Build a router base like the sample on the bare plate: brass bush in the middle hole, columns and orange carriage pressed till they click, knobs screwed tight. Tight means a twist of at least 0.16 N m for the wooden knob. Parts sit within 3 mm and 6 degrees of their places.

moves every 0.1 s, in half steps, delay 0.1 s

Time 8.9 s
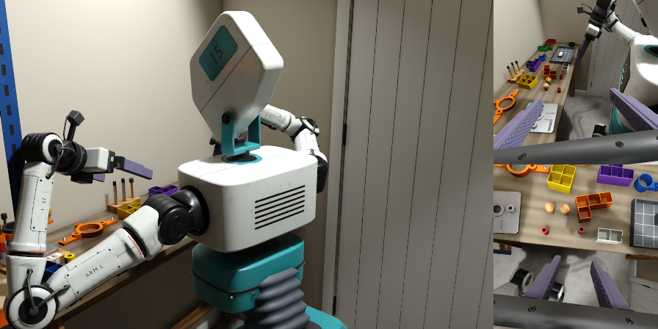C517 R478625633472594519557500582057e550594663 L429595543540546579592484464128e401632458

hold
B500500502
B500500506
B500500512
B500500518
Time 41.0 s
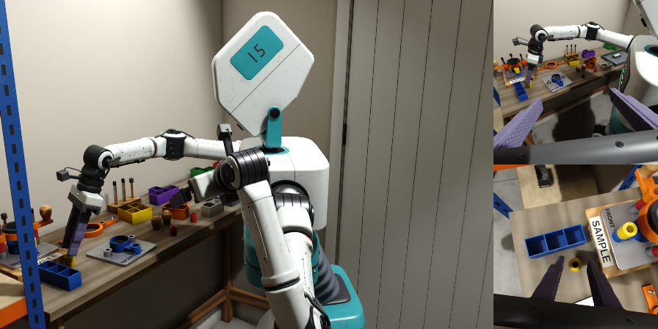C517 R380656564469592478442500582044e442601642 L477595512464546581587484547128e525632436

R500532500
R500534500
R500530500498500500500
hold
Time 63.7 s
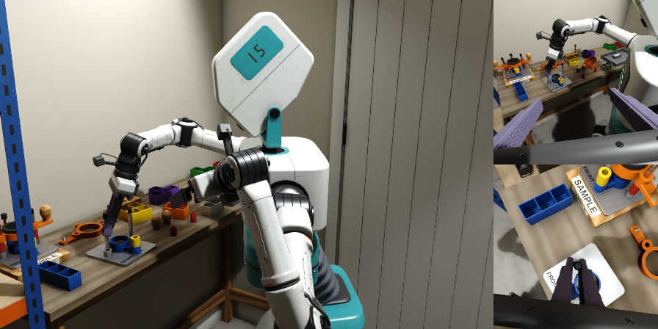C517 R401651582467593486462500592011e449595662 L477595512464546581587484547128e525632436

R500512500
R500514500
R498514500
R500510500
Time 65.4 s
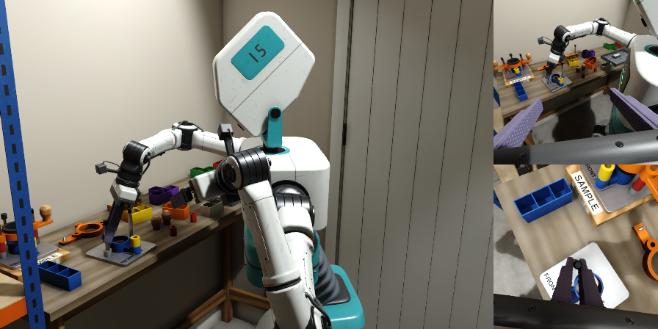C517 R401656582465593486462500592011e449598663 L478595512464546581587484547128e525632436

R500496500
R500494500
hold
hold
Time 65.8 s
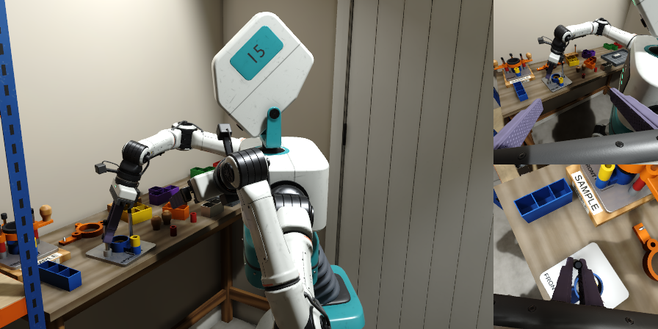C517 R401656582466593485462500592011e449598663 L477595512464546581587484547128e525632436

R502500500
R502506500502500498512
hold
hold
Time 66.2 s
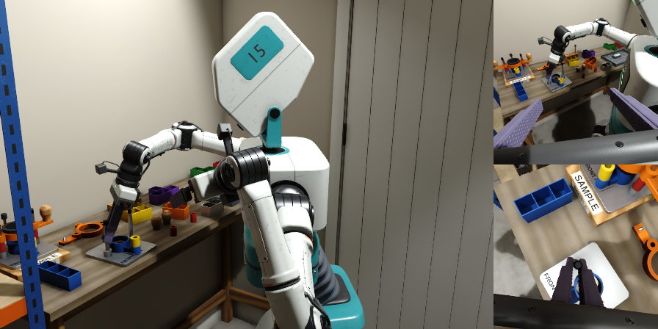C517 R401656582465593486462500592011e449598663 L477595512464546581587484547128e525632436

hold
hold
hold
R500498500
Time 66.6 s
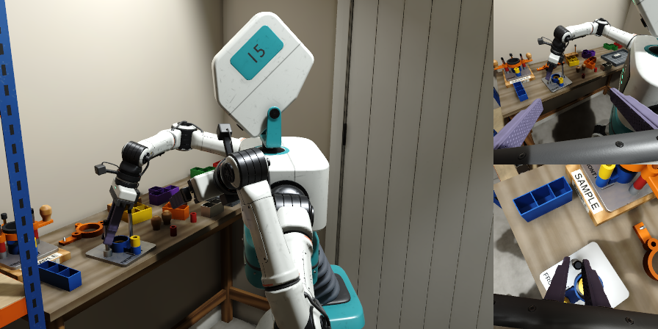C517 R401657582466593486462500592023e449598662 L477595512464546581587484547128e525632436

R500480500
R500458500
R500432498
R500412500
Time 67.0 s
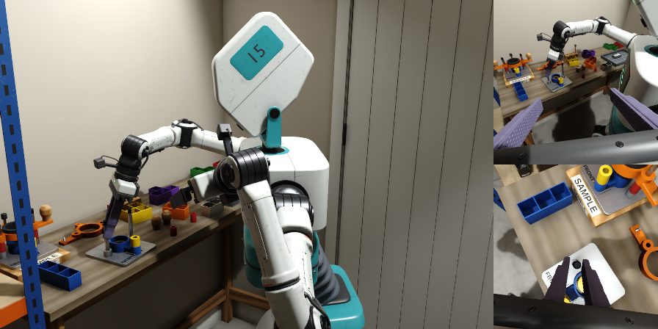C517 R401651582467593486462500592023e449596662 L477595512464546581587484547128e525632436

R500406500
R500412500
R500432500e507462489
R500454500
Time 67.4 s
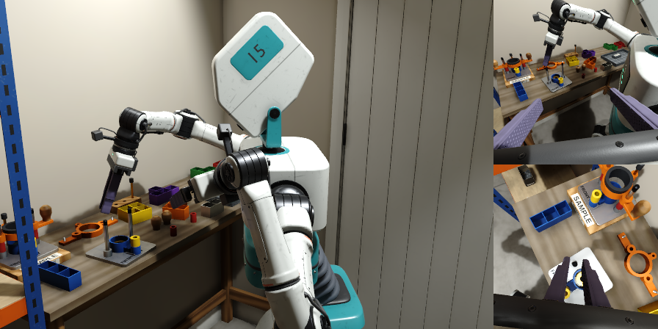C517 R401631582467593486462500592023e450587660 L477595512464546581587484547128e525632436

R500478500
hold
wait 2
R500500500
B500500496
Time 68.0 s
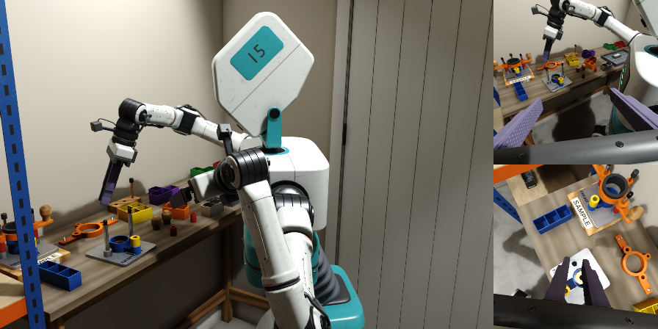C517 R401627582467593486462500592023e451584659 L477595512464546581587484547128e525632436

B500500484
B500500467
R499500504 B500500451
L500500502 B500500440
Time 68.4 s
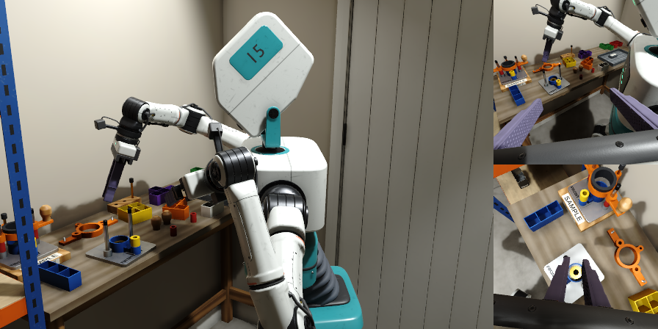C517 R402627591466593489468500595023e455584663 L473595516470546584590484541128e518632437

L500500502 B500500435
R500500500 B500500436
B500500442
B500500453
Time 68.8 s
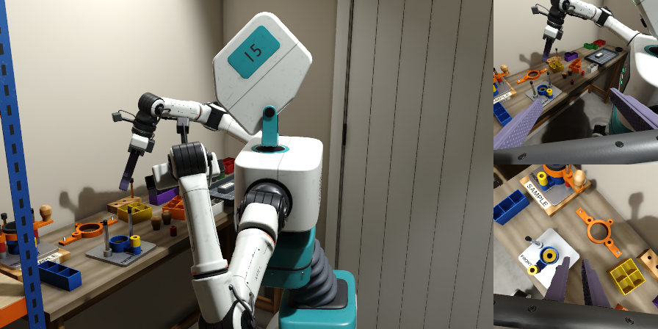C517 R409627617464593495487500599023e474584676 L464595529487546588596484523128e493632442

B500500468
B500500485
R499500496 L500500498
hold
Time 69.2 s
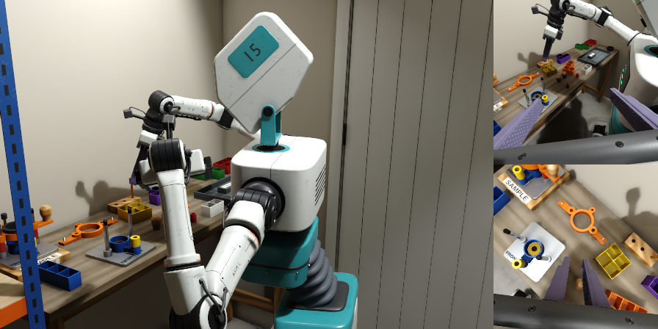C517 R413627627464593498495500600023e486584682 L461595535494546588597484515128e480632447

hold
L500500500
hold
hold
R516512510498508498516
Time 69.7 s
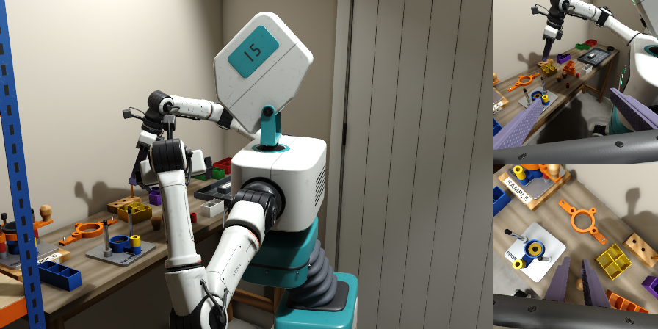C517 R413627626464593498495500600023e485584682 L461595535494546589597484516128e480632447

R538524523499516496500
R559538536497524493500
R578550546496532491500
R588558553497536487500
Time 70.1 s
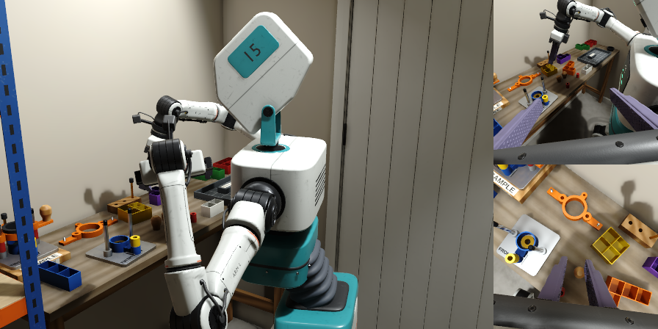C517 R423633632467595502509501600039e489585687 L461595535494546589597484515128e480632447

R594560556497538487500
R596560555497540487500
R596560555497540487500
R587560550497536487500
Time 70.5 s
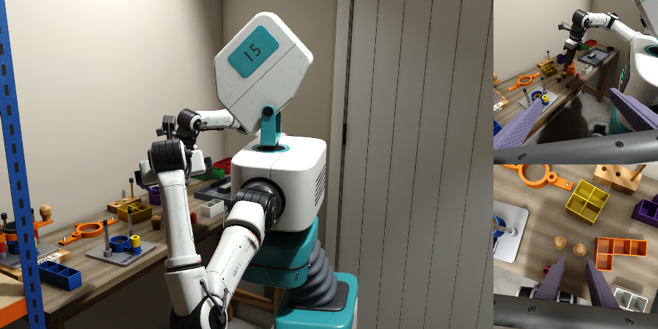C517 R443646644477597507538502593039e501591698 L461595535494546589597484515128e480632447

R575558542499530487500
R548550525500518492500
R520540511499508496500e517510508
R505522503
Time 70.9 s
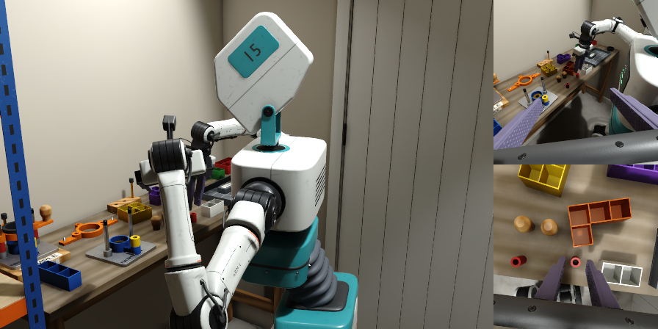C517 R457658652485598509554500584039e513597704 L461595535494546589597484515128e480632447

hold
R500500500
hold
R498502500
R497514497
R497526497502502500500
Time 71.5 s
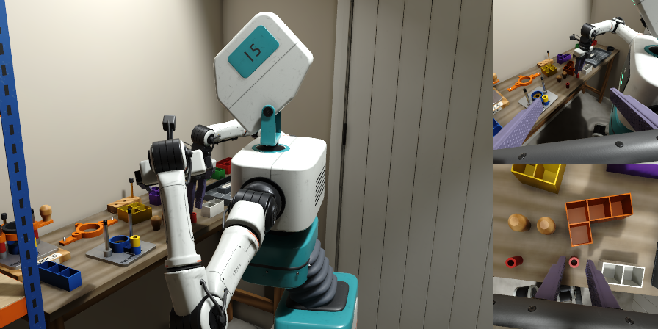C517 R457660652485598509555500584039e513598704 L461595535494546589597484516128e480632447

R498530498
R500526498500500500500
R500516500
hold
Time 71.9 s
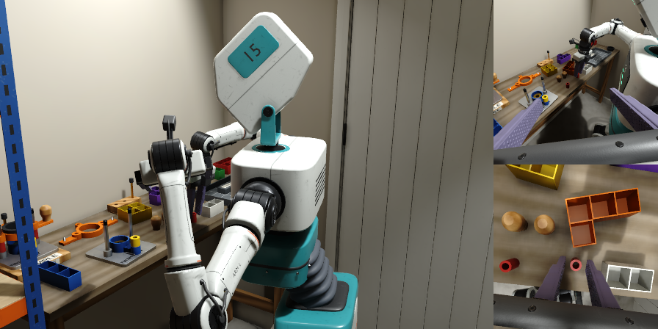C517 R456666651486598510556500583039e512600704 L461595535494546589597484516128e480632447

hold
R500498500500500500461
R498500500
hold
hold
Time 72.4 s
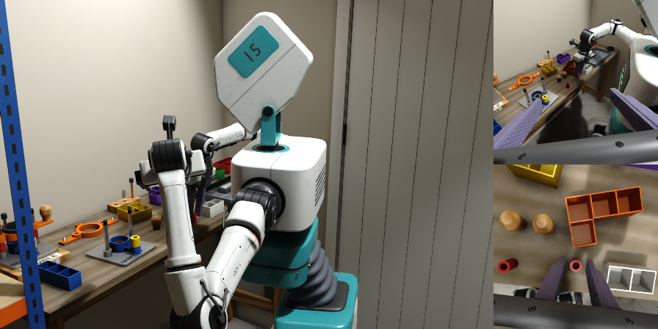C517 R456666651486598510555500583028e512600704 L461595535494546589597484516128e480632447

hold
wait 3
R502476500
R500450500
R495420495500498500500
